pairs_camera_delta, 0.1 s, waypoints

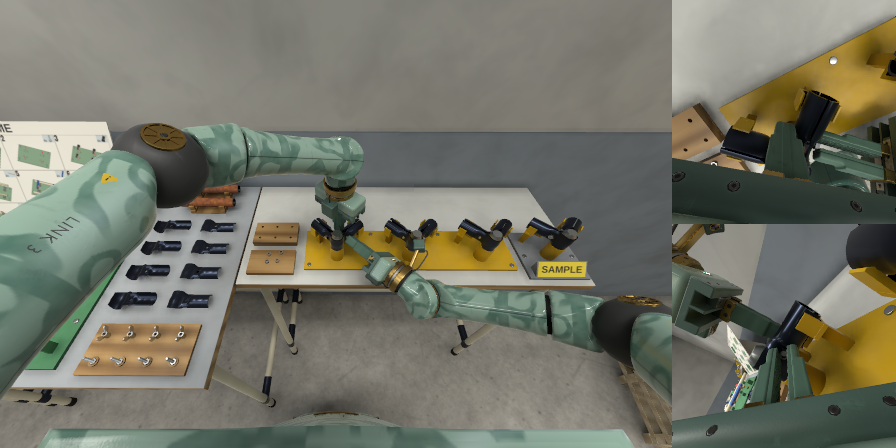R 41 43 628, -71 -54 46, 48 11 87, 9. L 8 6 646, 0 63 78, 77 50 -40, 0. Base. Head 0 50. Camera 584, 0 -64 -77

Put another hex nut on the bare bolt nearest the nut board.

R: position x=+0 y=+1 z=-1 rotation rx=+0.5 ry=+0.3 rz=-0.1 grip=+10 | L: position x=+3 y=+4 z=-3 rotation rx=-0.6 ry=+0.4 rz=-0.9 | base forward=+0 left=+0 turn_left=+0.0 | head pan=+0.5 tilt=+0.0
